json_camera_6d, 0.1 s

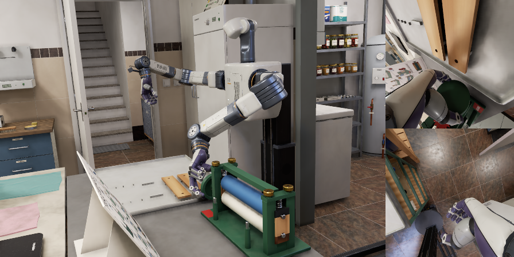R -222 -165 1942, 64 69 -35, -45 70 56, 37, tips 14 21 124, 21 73 125, 4 73 125, -13 73 122, -27 75 109. L 68 197 1186, 61 51 -61, 76 -61 24, 83, tips 15 2 124, 24 -96 125, 7 -96 125, -10 -43 56, -22 -42 51. Base. Camera 501, -6 -98 -20
{"right": {"position": [-0.222, -0.165, 1.942], "rotation": [-0.629, 0.202, -0.751, -0.447, 0.696, 0.562], "gripper": 0.037, "thumb": [0.014, 0.021, 0.124], "index": [0.021, 0.073, 0.125], "middle": [0.004, 0.073, 0.125], "ring": [-0.013, 0.073, 0.122], "little": [-0.027, 0.075, 0.109]}, "left": {"position": [0.068, 0.197, 1.186], "rotation": [0.248, 0.608, 0.754, 0.756, -0.608, 0.241], "gripper": 0.083, "thumb": [0.015, 0.002, 0.124], "index": [0.024, -0.096, 0.125], "middle": [0.007, -0.096, 0.125], "ring": [-0.010, -0.043, 0.056], "little": [-0.022, -0.042, 0.051]}, "base": [0.000, 0.000, 0.000]}

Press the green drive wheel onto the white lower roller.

{"right": {"position": [-0.222, -0.165, 1.943], "rotation": [-0.629, 0.202, -0.751, -0.447, 0.696, 0.562], "gripper": 0.037, "thumb": [0.015, 0.020, 0.124], "index": [0.021, 0.072, 0.125], "middle": [0.004, 0.073, 0.125], "ring": [-0.013, 0.073, 0.122], "little": [-0.027, 0.075, 0.109]}, "left": {"position": [0.071, 0.197, 1.180], "rotation": [0.248, 0.609, 0.754, 0.757, -0.607, 0.242], "gripper": 0.068, "thumb": [0.014, -0.043, 0.120], "index": [0.021, -0.069, 0.125], "middle": [0.007, -0.070, 0.122], "ring": [-0.010, -0.042, 0.056], "little": [-0.021, -0.041, 0.052]}, "base": [0.000, 0.000, 0.001]}
